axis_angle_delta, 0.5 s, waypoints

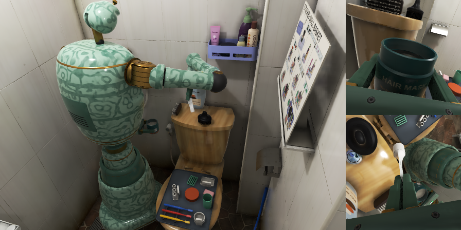R 372 -264 478, -31 3 -95, -95 7 31, 2. L 287 -42 238, 46 -89 0, -89 -46 -1, 76. Base. Camera -608 -885 1228, 64 49 -60, 56 -83 -7

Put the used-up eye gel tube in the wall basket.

right position: 1.3 -1.4 5.7; rotation: -0.66 -0.07 -0.74 41.3; gripper: 0.0
left position: 0.0 0.0 0.0; rotation: -0.13 -0.62 -0.78 0.1; gripper: 6.6
